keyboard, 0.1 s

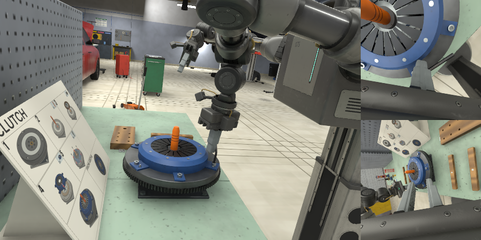R 15 87 1064, -25 58 -77, -15 77 63, 24. L 124 278 672, -9 99 7, 83 4 55, 0. Base. Camera 406, 3 29 96, 99 -12 0

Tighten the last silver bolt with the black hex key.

L> d15 f1 s11 k1 e1 l3
